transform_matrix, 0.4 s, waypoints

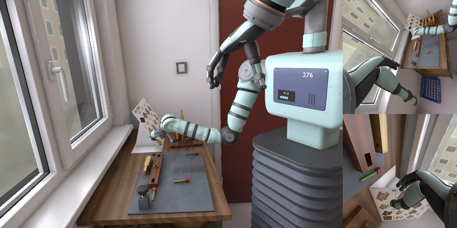R 379 -595 111, -45 -65 -61, 86 -51 -10, 33, tips 9 15 104, 18 61 105, 3 60 105. L 479 139 494, 0 0 -100, -34 94 0, 81, tips 13 10 103, 18 -89 104, 3 -90 105. Base. Camera 772 461 557, -40 -88 -27, -90 43 -8
right matrix: 0.250 0.856 -0.452 0.379 0.570 -0.508 -0.646 -0.595 -0.783 -0.096 -0.615 0.111; gripper: 0.033; thumb: 0.009 0.015 0.104; index: 0.018 0.061 0.105; middle: 0.003 0.060 0.105
left matrix: -0.940 -0.341 -0.002 0.479 -0.341 0.940 0.001 0.139 0.001 0.002 -1.000 0.494; gripper: 0.081; thumb: 0.013 0.010 0.103; index: 0.018 -0.089 0.104; middle: 0.003 -0.090 0.105
base: 0.000 0.000 0.000

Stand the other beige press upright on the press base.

right matrix: 0.278 0.874 -0.399 0.495 0.649 -0.477 -0.593 -0.495 -0.708 -0.095 -0.699 0.055; thumb: 0.009 0.014 0.104; index: 0.018 0.060 0.104
left matrix: -0.940 -0.341 -0.002 0.480 -0.341 0.940 0.001 0.140 0.002 0.002 -1.000 0.494
